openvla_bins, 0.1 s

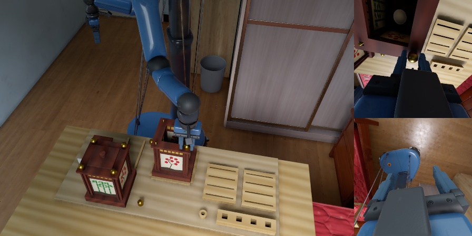R -454 -468 1768, 0 69 72, -22 -71 67, 94. L 38 105 1191, -1 69 72, 99 12 -11, 31. Base. Camera 1940, 0 -69 -72

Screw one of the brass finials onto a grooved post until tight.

128 128 128 128 128 128 255 128 128 128 128 115 113 83 128 128 128
